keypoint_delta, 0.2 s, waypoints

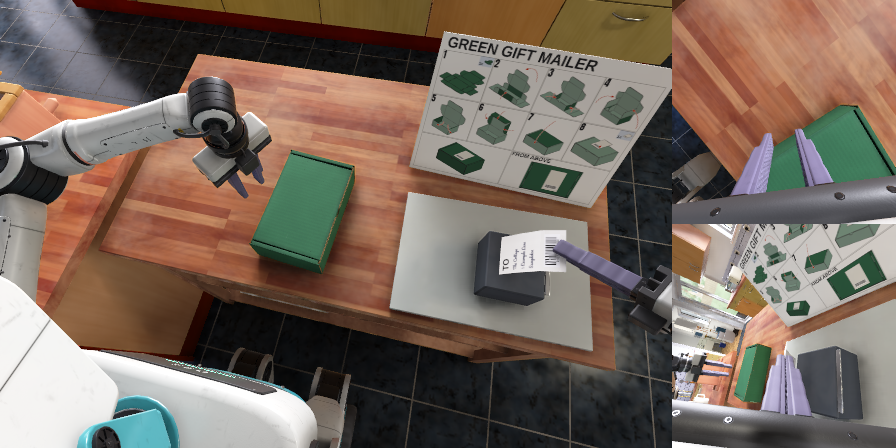R 353 591 190, -58 43 70, 49 86 -12, 0. L -213 643 361, -8 99 7, 68 0 73, 34. Base. Camera 1614, -5 92 38, 100 5 0

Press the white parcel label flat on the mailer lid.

R454494512503502501498494502 L500500500 B500500500
